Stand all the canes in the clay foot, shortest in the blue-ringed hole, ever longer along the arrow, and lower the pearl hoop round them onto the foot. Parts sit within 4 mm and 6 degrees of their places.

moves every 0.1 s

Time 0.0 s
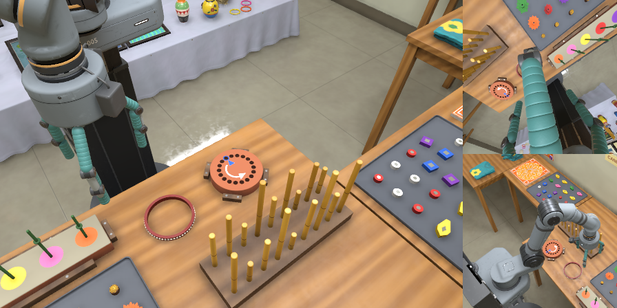C549 R447615343500600501426501433128e433503385

hold
B500504500
B501516500
B503531500
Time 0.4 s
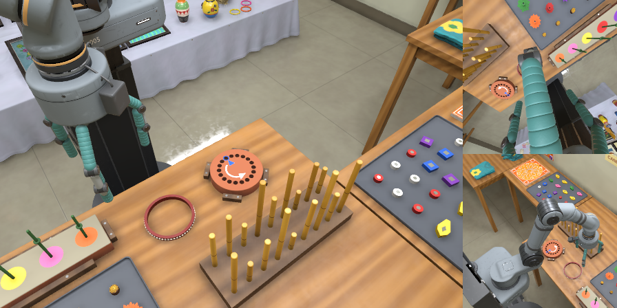C549 R449615345501600501426501433128e435503387

B505545500
B505553500
B505557500
B506556500
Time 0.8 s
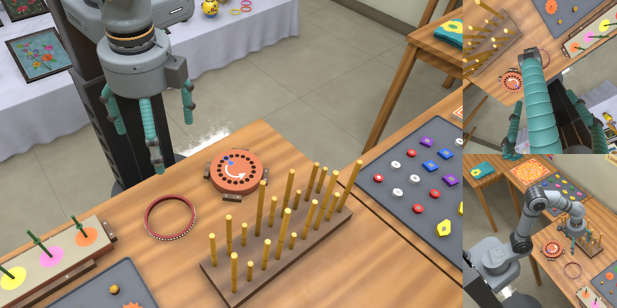C549 R469614359500600501426501433128e453503400

B505550500
B503539500
B502525500
B501510500
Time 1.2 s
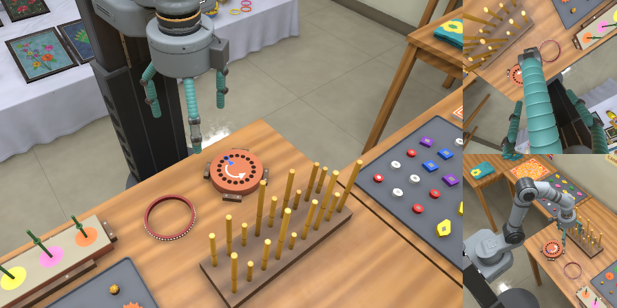C549 R481614369500600501426500433128e467503411

hold
hold
hold
hold
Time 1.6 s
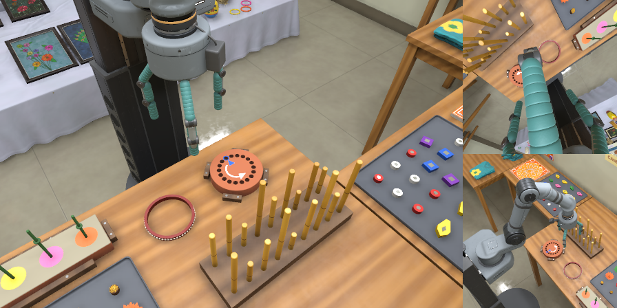C549 R480615368500600501426501433128e467503411

hold
hold
hold
R514502492499497500460
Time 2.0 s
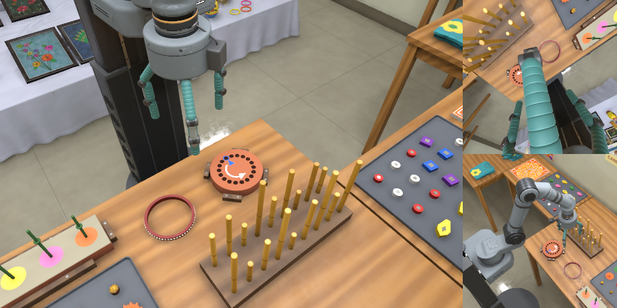C549 R481615368500600501426501433128e467503411

R529504484498493501460
R540505478498491501460
R544506475498490501460
R545506474497489501460
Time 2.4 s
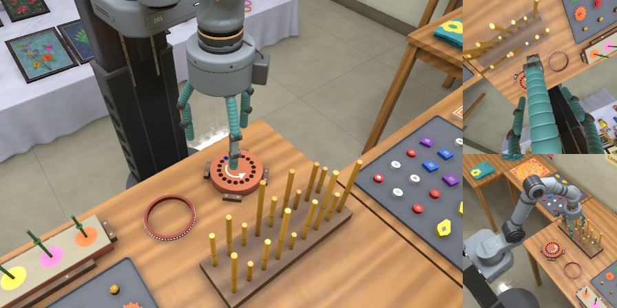C549 R498617358498600498436498423102e477508404

R546506474496489500460
R547506474496489500460
R546505474497489500460
R545505474497489500460
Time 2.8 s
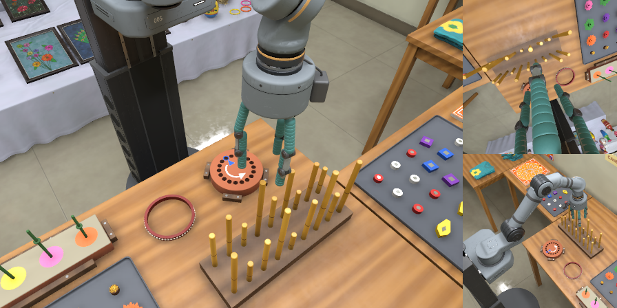C549 R517619347498600494450494414066e489518397

R545506474496490500460
R539505477496491500462
R530504482497493500500
R516502490498496499500
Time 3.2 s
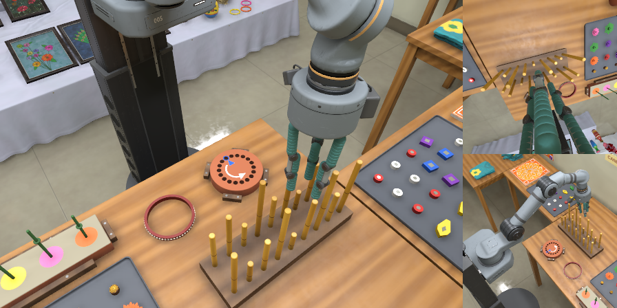C549 R533622338498600491460490409030e500531392

R505500496
hold
hold
R500500500500500500500
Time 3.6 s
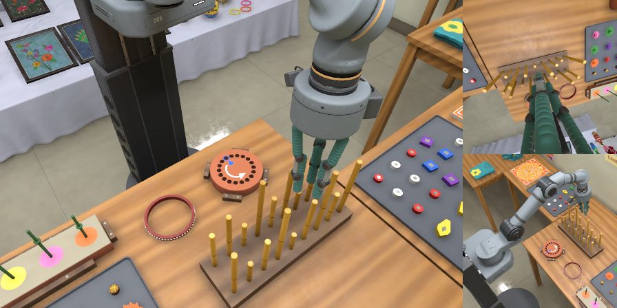C549 R533622338499599490461490409023e500531391

hold
R500508500
R500522500
R500536500
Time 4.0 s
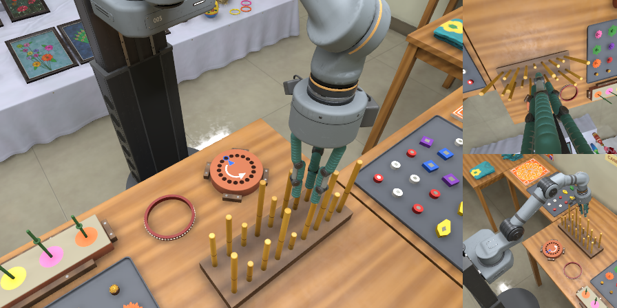C549 R533628338498599490461490409023e501533391

R500545500
R500549500
R499550500
R500549500
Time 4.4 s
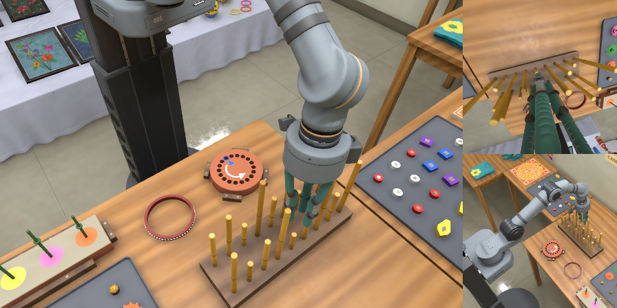C549 R533649338498600490461490409023e504543387

R500548499
R501542499
R501531500
R500519500
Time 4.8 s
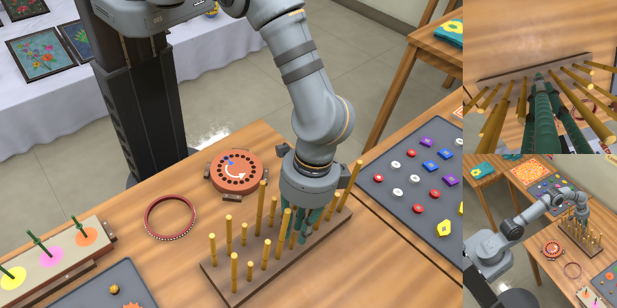C549 R533665338498600490461490409023e506556384

R500508500
hold
R500499500
hold
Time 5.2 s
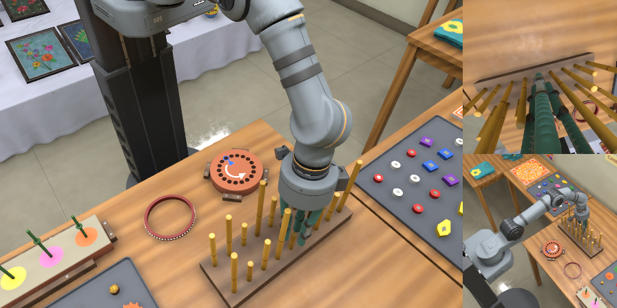C549 R533666338498599490461490409023e506557384

hold
R499499500
R499499501500500500484
hold
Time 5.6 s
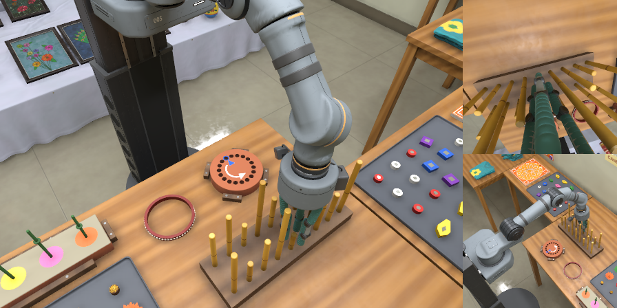C549 R532666338499599490460490409021e506556384

hold
hold
hold
hold
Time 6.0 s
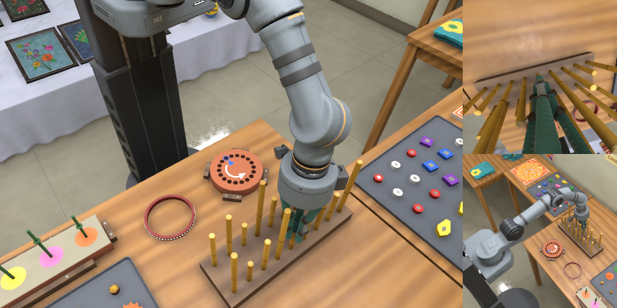C549 R532666338499599490461490409011e506556384

R500500500500500500496
hold
R500492500
R500479500501500500500
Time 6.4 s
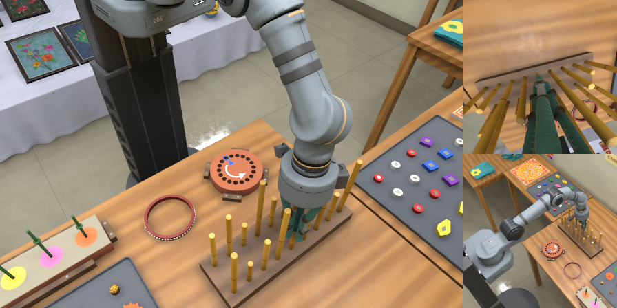C549 R532664338499599490461490409011e506555384

R499466502502500500500
R497459505503500500500
R496457510503500500500
R495459514
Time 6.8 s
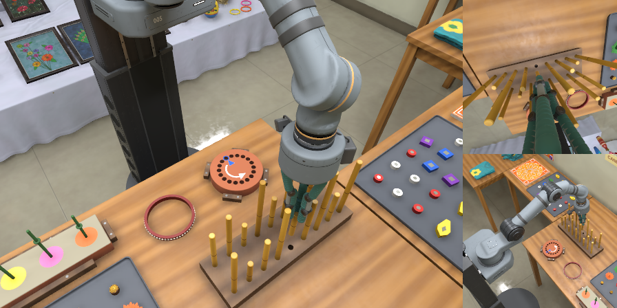C549 R531646341499600493461493408011e503543386

R494461517502500500500
R493463520
R491471524502500501500
R489483530503500501500
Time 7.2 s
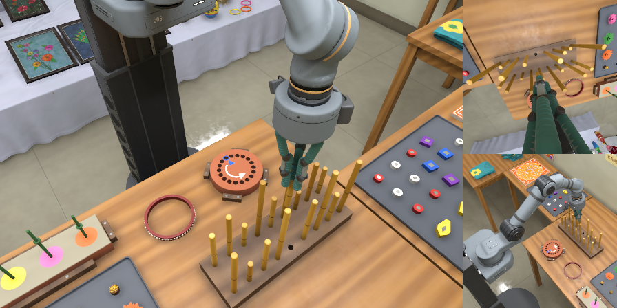C549 R528632350499600494461495408011e499528393

R487493535503500500500
R486499536503500500500
R482506538
R477515541503500500500
